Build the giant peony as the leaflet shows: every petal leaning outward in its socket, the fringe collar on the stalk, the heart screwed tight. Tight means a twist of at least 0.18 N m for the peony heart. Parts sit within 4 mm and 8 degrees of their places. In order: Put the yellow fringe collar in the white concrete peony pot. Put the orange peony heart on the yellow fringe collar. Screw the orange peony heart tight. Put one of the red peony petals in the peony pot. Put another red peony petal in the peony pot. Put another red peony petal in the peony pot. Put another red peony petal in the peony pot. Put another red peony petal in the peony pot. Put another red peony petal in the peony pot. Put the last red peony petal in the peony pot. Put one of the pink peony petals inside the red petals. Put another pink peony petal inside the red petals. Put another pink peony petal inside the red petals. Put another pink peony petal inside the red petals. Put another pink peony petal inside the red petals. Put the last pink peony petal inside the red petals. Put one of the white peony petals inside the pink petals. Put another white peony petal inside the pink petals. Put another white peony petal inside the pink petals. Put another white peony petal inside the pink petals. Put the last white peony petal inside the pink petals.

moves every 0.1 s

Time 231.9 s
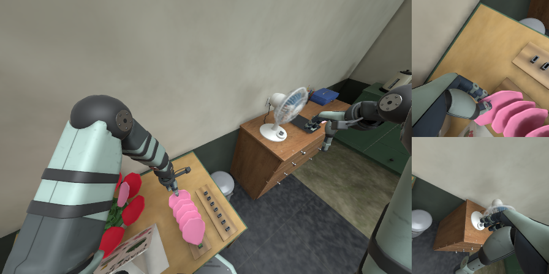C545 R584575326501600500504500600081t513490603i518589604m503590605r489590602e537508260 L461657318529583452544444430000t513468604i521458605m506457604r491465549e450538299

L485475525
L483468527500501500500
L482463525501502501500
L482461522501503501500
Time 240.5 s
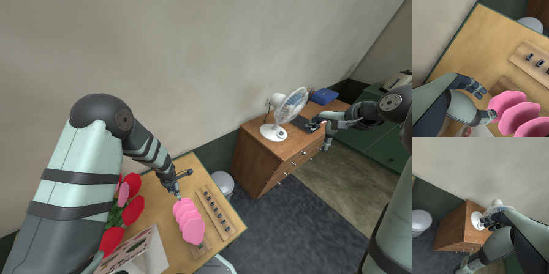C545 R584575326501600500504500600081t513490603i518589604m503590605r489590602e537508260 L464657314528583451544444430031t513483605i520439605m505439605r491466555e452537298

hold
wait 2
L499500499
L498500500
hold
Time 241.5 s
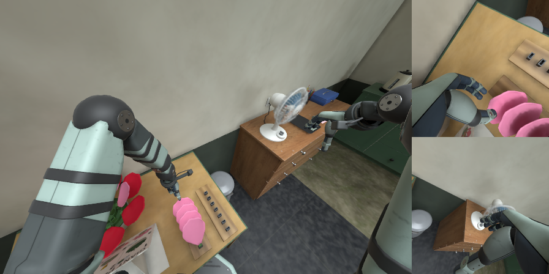C545 R584575326501600500504500600081t513490603i518589604m503590605r489590602e538508260 L464660315528583451543444430028t513481605i520440606m505441605r491466555e452538299

L506517495501502500500i500505500m500505500
L506517492t500494500i500507500m500505500
L505514490t500494500i500507500m500505500
L504511491t500494500i500506500m500505500
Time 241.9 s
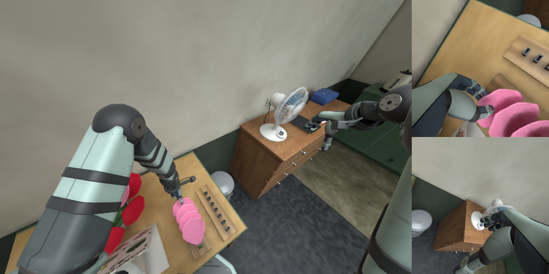C545 R584575326501600500504500600081t513490603i518589604m503590605r489590602e537508260 L467667312527583451542444429014t513473605i520448606m505447606r491466555e454544302

L502506494t500494500i500507500m500506500
Lt500494500i500507500m500506500
Lt500494499i500507499m500506499
Lt500494499i500506499m500506499
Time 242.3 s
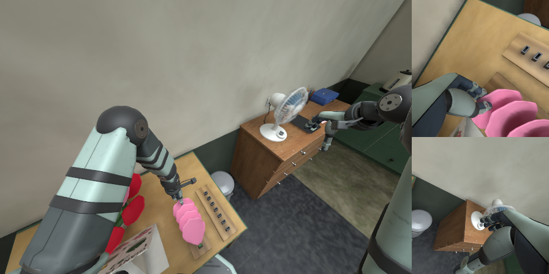C545 R584575326501600500504500600081t513490603i518589604m503590605r489590602e537508260 L467668311527583451542444429000t513467605i520455606m505454605r491466555e455546302

Lt500496499
Lt500494498i499503499m500501499
Lt501490496i498505498m500502498r500500498
Lt501487495i498506497m500504497
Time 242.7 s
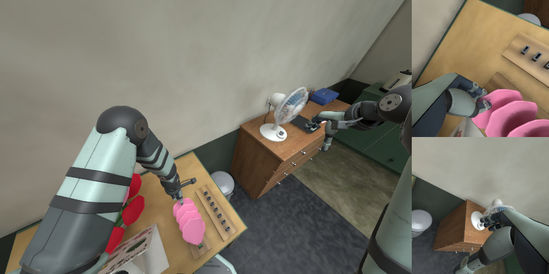C545 R584575326501600500504500600081t513490603i518589604m503590605r489590602e537508260 L467668311527583451542444429000t513466604i520456606m505454605r491466554e455546302

Lr500500497
Lt501489496i498507497
Lr500500498
Lr500500498
L500498499
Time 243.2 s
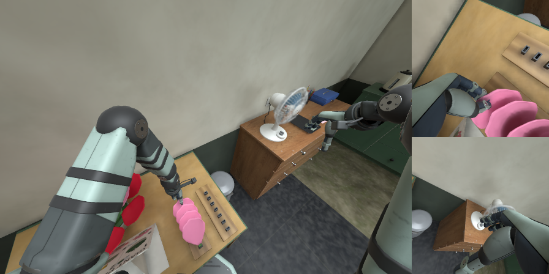C545 R584575326501600500504500600081t513490603i518589604m503590605r489590602e537508260 L467668311527583451542444429000t513465604i520456605m505455604r491466551e455546302

L500491499r500500498
L499484500
L498480503t502489496r500499498
L496480507
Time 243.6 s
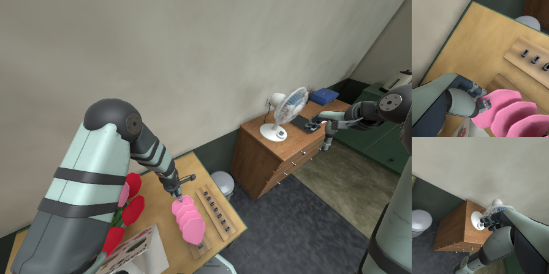C545 R584575326501600500504500600081t513490603i518589604m503590605r489590602e537508260 L467662312527583451542444429000t513465604i520456605m505455604r491466549e454541300

L491480514
L486479522r500499498
L484473527500500501500
L482466528
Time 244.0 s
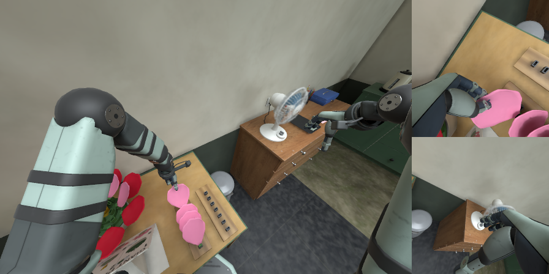C545 R584575326501600500504500600081t513490603i518589604m503590605r489590602e538508260 L462652321527583451543444429000t513465604i520456605m505455604r491465547e450534296

L476461525500499500500
L468458521500497500500
L460456517500495500500
L454456513500494500500
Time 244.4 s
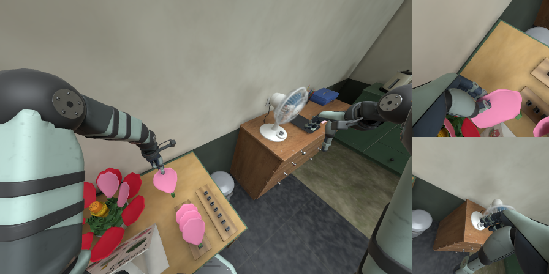C545 R584575326501600500504500600081t513490603i518589604m503590605r489590602e537508260 L446631331529583453546444431000t513465604i520456605m505455604r491464547e441524289

L450457512500493501500
L448459511500492501500
L446462509500492500500
L444466507501491500500
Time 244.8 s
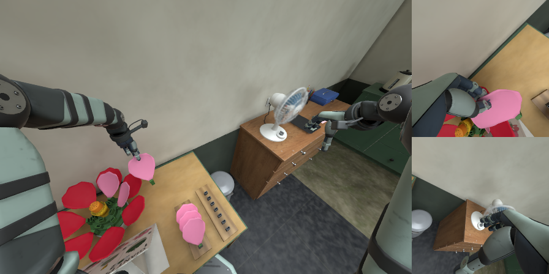C545 R584575326501600500504500600081t513490603i518589604m503590605r489590602e538508260 L423613336535583457554444437000t513465604i520456605m505455604r491464547e432519281

L441473504501491501500
L438479501500492501500
L436488497500492501500
L435497492500492501500
